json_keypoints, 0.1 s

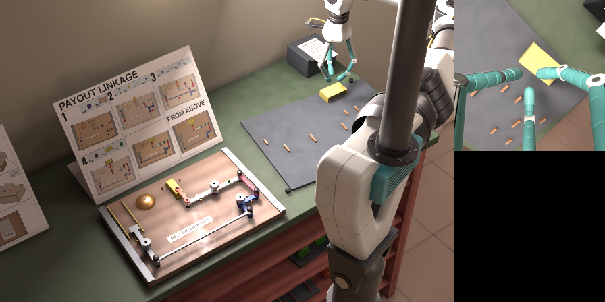R 471 -617 101, 0 1 -100, -15 -99 -1, 22, tips 0 -17 200, 15 9 200, -15 9 200. Base. Camera -389 808 1395, 49 -53 -70, -76 -65 -4
{"arm": {"points": [471.2, -618.4, 221.4, 474.2, -596.8, 101.5, 467.9, -638.1, 101.2], "thumb": [0.0, -17.3, 199.6], "index": [15.0, 8.9, 199.7], "middle": [-14.8, 8.7, 199.9]}, "base": [0.0, 0.0, 0.000]}

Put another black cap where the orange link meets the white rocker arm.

{"arm": {"points": [472.2, -691.6, 209.9, 475.4, -670.9, 89.9, 468.5, -712.1, 89.9], "thumb": [0.0, -16.9, 199.6], "index": [14.6, 8.5, 199.6], "middle": [-14.4, 8.3, 199.8]}, "base": [0.1, 0.1, 0.000]}
